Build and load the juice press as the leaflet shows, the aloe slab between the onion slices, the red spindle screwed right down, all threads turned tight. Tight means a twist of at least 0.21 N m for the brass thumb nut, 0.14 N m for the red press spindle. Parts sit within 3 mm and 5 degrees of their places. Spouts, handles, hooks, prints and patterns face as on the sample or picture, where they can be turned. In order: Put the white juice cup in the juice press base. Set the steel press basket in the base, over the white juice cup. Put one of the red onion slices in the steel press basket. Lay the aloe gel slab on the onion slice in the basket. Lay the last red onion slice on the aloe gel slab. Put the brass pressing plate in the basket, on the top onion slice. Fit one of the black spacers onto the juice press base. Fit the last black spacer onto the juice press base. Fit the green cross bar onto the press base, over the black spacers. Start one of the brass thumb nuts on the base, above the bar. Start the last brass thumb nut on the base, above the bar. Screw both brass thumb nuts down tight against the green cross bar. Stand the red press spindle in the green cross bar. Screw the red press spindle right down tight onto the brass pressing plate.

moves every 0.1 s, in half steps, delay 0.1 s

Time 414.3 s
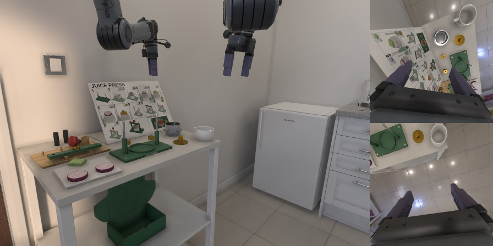C514 R545506459491599508577502564094e529469372 L461509536506600501525499403094e441474448

hold
R502500499
R510502499501498496500
R524504496501496489500
R538506494503492482500
R550508492503488476500
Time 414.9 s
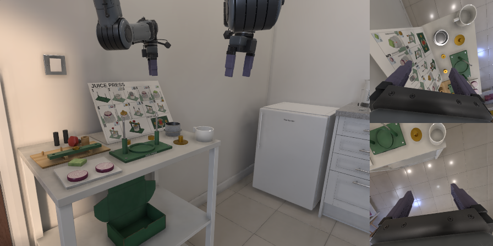C514 R548507459494600508576499565094e531469371 L461509536506600501525500403094e441474448

R562510490503484472500e533508466
R570508489506480466500e537508458
R576506487507476464500e547506453
R576502487506472462500e554502448
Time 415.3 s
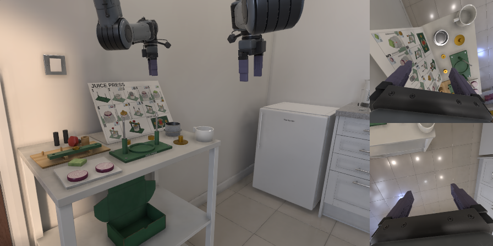C514 R561509457514598511566482573094e538471364 L461509536506600501525499403094e441474448

R571504487506466460500e561498442
R564504483504460461500e563492435
R552508479503456465500e565486430
R540512474502452468500e566480425
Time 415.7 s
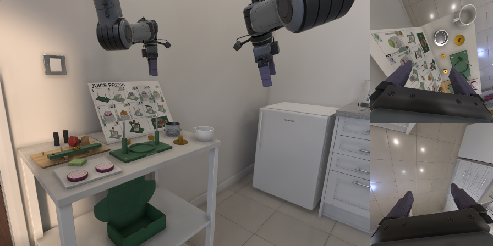C514 R576509453539590522537463585094e551470352 L461509536506600501525499403094e441474448

R526520464497450473500e565474423
R511530450494448481500e563468422
R499538435489446487500e558460420
R487546416485446492500e551454420
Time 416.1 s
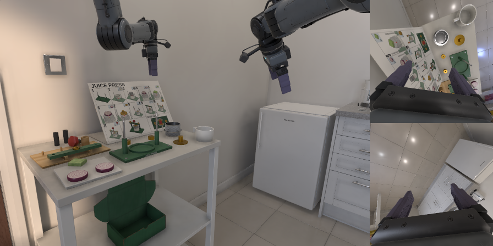C514 R582513446545581537495461592094e566464335 L461509536506600501525499403094e441474449

R479552398479450501500e547450421
R475554382475454506500e543448427
R473552368472458509500e536444431
R473546355469464515500e531442435
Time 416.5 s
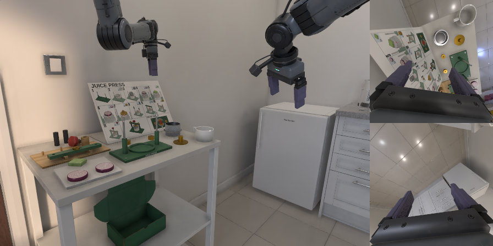C514 R578524424531586540459475588094e577453318 L461509536506600501525499403094e441474448

R473538349468470517500e527442441
R475528350466474518500e521444449
R477518356468480517500e515448457
R482508369471484514500e511454463
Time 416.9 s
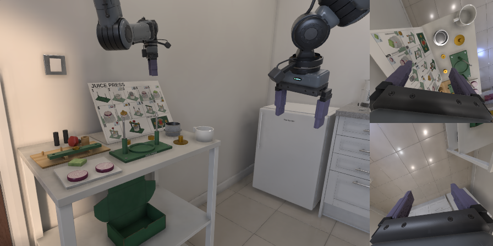C514 R572533391513596523440489579094e583440304 L461509536506600501525499403094e441474448

R483502386473488513500e509462470
R485498406477492512500e508468478
R491496429482496510500
R495496453489498506500
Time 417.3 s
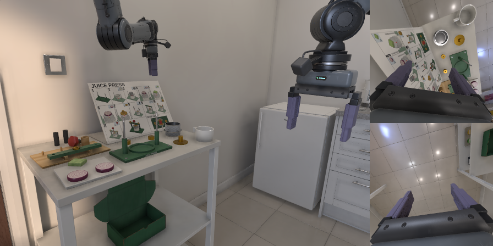C514 R568533365502600504433498575094e585431297 L461509536506600501525499403094e441474448

R497498478494498502500
R498500494
hold
hold
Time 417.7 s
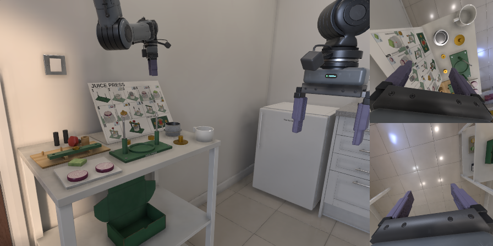C514 R568533359499600499432500574094e585428295 L461509536506600501525499403094e441474448

R500500500
hold
L501498502500502500500
L502496506503508501500
L503492509507512502500
L504488513509518503500
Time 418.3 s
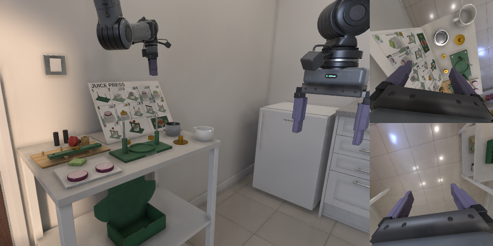C514 R568533359499600499432500574094e585428295 L461509537506600502522500403094e441474449

L508484516510524505500
L511480520513530508500e485498511
L512478523516536509500e479498513
L515476525516542511500e481498513
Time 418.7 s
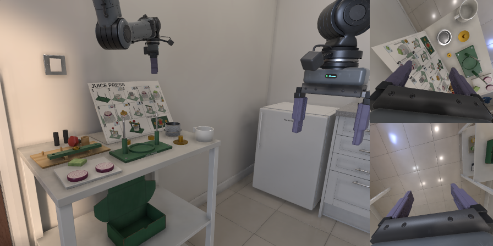C514 R568533359499600499432500574094e585429295 L463505540503600509505509401094e439473450

L520472527519548513500e483496512
L523470526520554515500e481496513
L525468525521558518500e480494515
L532466525522562522500e478494516
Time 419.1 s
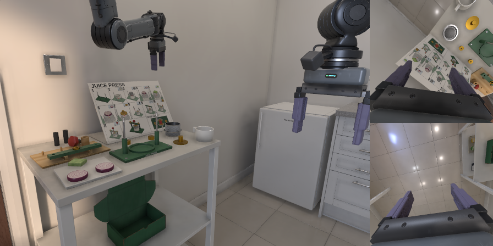C514 R568533359499600499432500574094e585429295 L467499546499597523468521408094e435473453

L537464522523566524500e476492516
L540466518522570528500e474492517
L545466515521576533500e473490520
L551470508523580537500e471490520
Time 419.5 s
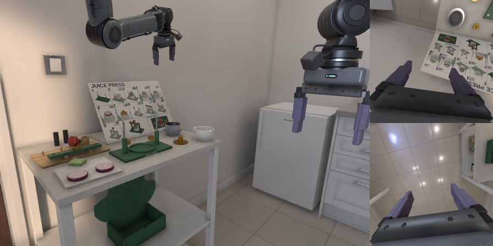C514 R568533359499600499432500574094e585428295 L474492551497592540424524440094e429471457

L555474501523582539500e470490516
L556478492523584543500
L558484485522586547500
L561490475523588549500e468486517
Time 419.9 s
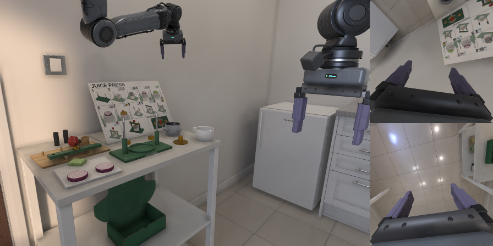C514 R568533359499600499432500574094e585429295 L486486551501583557400501499094e423468461

L561498467523588551500e469486515
L559508457523590556500
L554514448523590558500e464480518
L549524439524592559500e463480516
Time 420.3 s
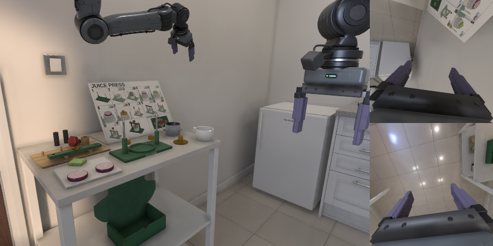C514 R568533358499600499432500574094e585429295 L499485544511574567429459557094e415464466

L544534429524592559500e463480515
L535540423524592559500e465478514
L528546415524592559500e464476512
L518552410523590556500e466474511
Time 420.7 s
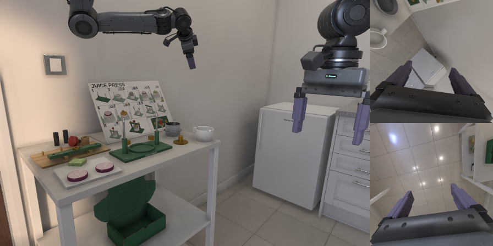C514 R568533359499600499432500574094e585429295 L509492529526570567503430571094e407459470

L510554408524588553500e466474513
L501550409525588551500e466474513
L494550407524588547500e468472513
L485550406523586545500e470470512
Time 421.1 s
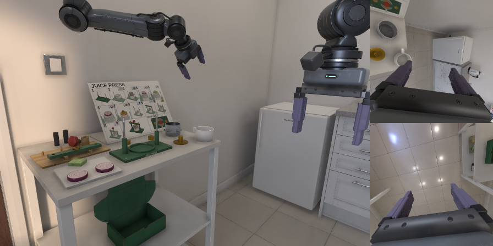C514 R568533359499600499432500574094e585429295 L511503509540571558570436532094e400453473

L475550407522584541500e471468514
L467548408521580537500e473468513
L460546410520578534500e472468511
L453544410516576530500
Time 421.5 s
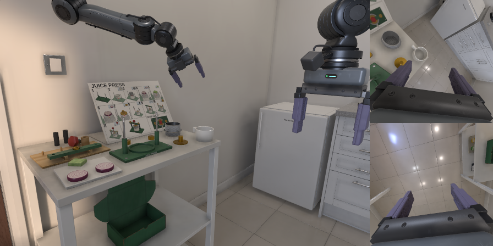C514 R568533359499600499432500574094e585428295 L506514488548577542587462470094e393446476

L446540415515572527500
L443534418514568523500
L442530420513564521500
L442526427510560518500
